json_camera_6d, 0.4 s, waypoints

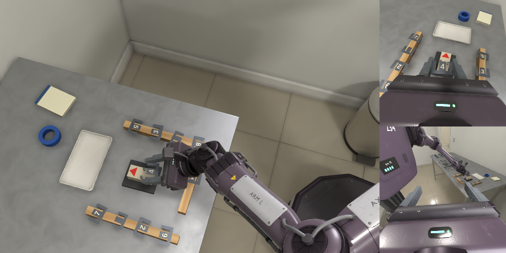R 535 -298 838, -60 79 -13, -79 -57 23, 110. L -108 117 1011, -78 20 59, 10 -90 43, 47. Camera 1043, -1 -44 -90
{"right": {"position": [0.535, -0.298, 0.838], "rotation": [-0.111, -0.242, -0.964, -0.790, -0.567, 0.233], "gripper": 0.110}, "left": {"position": [-0.108, 0.117, 1.011], "rotation": [-0.617, -0.395, -0.680, 0.097, -0.896, 0.432], "gripper": 0.047}}

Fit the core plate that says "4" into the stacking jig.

{"right": {"position": [0.536, -0.298, 0.838], "rotation": [-0.110, -0.241, -0.964, -0.790, -0.568, 0.232], "gripper": 0.110}, "left": {"position": [-0.112, 0.117, 1.022], "rotation": [-0.600, -0.479, -0.641, 0.256, -0.874, 0.413], "gripper": 0.037}}
